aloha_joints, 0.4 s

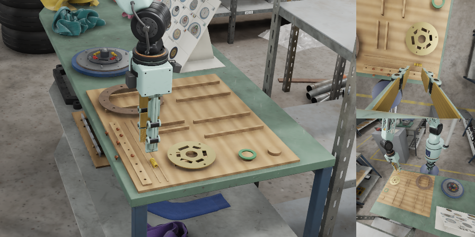R joints -9 40 106 2 34 -32, 771 121 95, -1 2 -100, 63 -78 -2, 43. Torso joints 164. Base. Camera 1235 -1117 919, -26 83 -50, 95 32 4
[-0.155, 0.703, 1.849, 0.030, 0.599, -0.551, 0.24, 0.164, 0.000, 0.000, 0.000]

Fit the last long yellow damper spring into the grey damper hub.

[-0.152, 0.740, 1.850, 0.002, 0.555, -0.539, 0.24, 0.164, 0.000, 0.000, 0.000]
